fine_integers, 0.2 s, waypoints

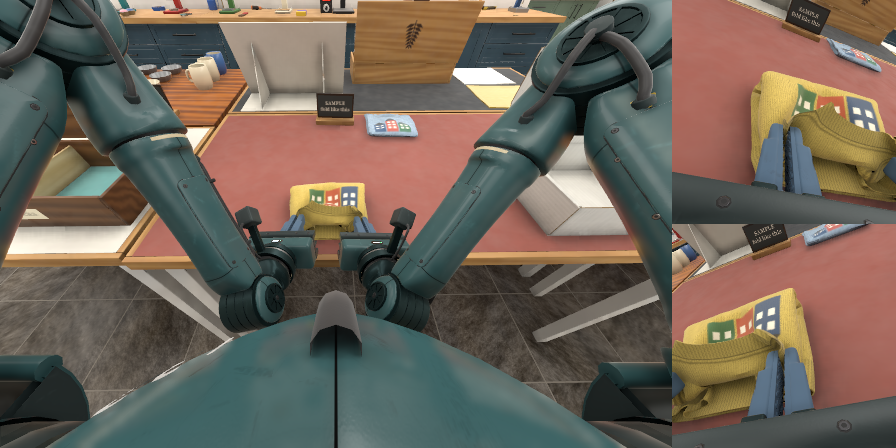R 410 -51 37, 94 11 -33, 7 -99 -13, 4. L 414 79 39, 94 -11 -31, -8 -99 13, 5. Base. Head 0 49. Camera 107 0 381, 66 0 -75, 0 -100 0
41014,-5078,3748,-24498,163,-17236,414,41396,7924,3949,24313,190,17416,460,0,0,0,-1,8512

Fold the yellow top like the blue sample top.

40897,-5168,3799,-24150,222,-17802,2414,41080,7824,4099,23926,140,17941,2360,17,-1,0,4,8507
